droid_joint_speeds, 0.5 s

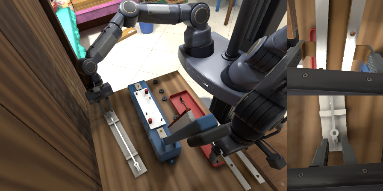R joints 9 73 39 50 -37 66 -71, 646 -55 34, -1 39 -92, 100 3 0, 23. L joints 26 14 5 110 -25 52 -104, 377 373 124, 0 0 -100, 99 -13 0, 103. Torso joints 514. Base. Camera 658 457 666, -24 -60 -76, -88 47 -10

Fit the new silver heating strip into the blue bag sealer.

[0.00, 0.00, 0.00, 0.00, 0.00, 0.00, 0.00, 0.85, 0.00, 0.00, 0.00, 0.00, 0.00, 0.00, 0.00, 0.15, 0.000, 0.000, 0.000, 0.000]
